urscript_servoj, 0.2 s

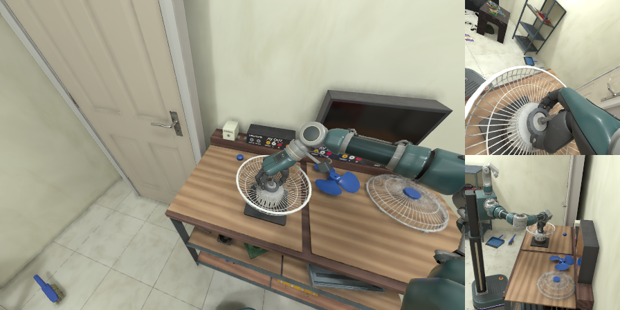R joints 99 68 -106 105 124 -61 -64, 461 -202 135, 0 -1 -100, 1 100 -1, 47, tips 15 13 124, 24 75 125, 6 76 125, -10 40 61, -21 40 54. Torso joints 714. Base. Camera 136 -16 592, 74 -10 -67, -14 -99 0
servoj([1.7221, 1.1853, -1.8542, 1.8278, 2.1577, -1.0724, -1.1202])
rq_move(130)
set_thumb([0.015, 0.013, 0.124])
set_index([0.024, 0.075, 0.125])
set_middle([0.006, 0.076, 0.125])
set_ring([-0.010, 0.040, 0.061])
set_little([-0.021, 0.040, 0.054])
set_torso([0.714])
set_base([0.000, 0.000, 0.0000])

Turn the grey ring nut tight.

servoj([1.7661, 1.2822, -1.9007, 1.9793, 1.9210, -0.8635, -0.6416])
rq_move(168)
set_thumb([0.016, 0.030, 0.122])
set_index([0.023, 0.065, 0.123])
set_middle([0.006, 0.065, 0.122])
set_ring([-0.010, 0.041, 0.058])
set_little([-0.021, 0.040, 0.052])
set_torso([0.715])
set_base([0.000, 0.000, -0.0003])
